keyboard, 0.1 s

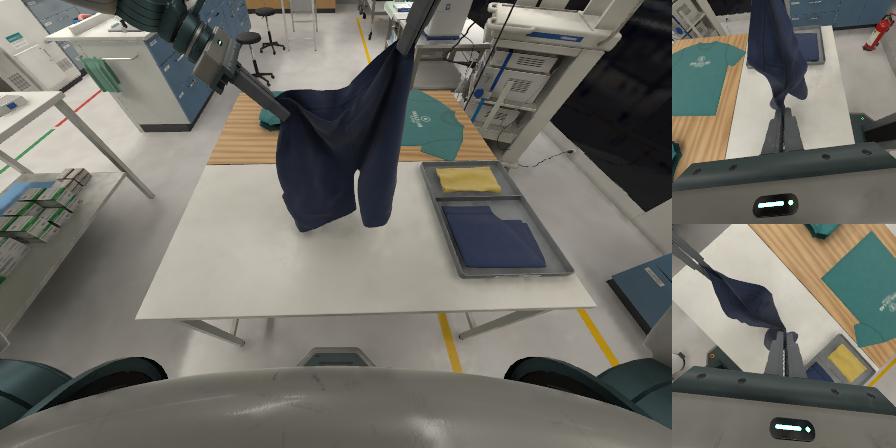R 133 148 518, -22 94 26, 77 0 64, 4. L -119 264 492, 66 75 11, 16 1 -99, 4. Base. Head 0 54. Camera 1534, 0 82 58, 100 0 0

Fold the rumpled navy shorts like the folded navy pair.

R> d2 q3 z2 L> a3 r8 w2 e1 j1 z2
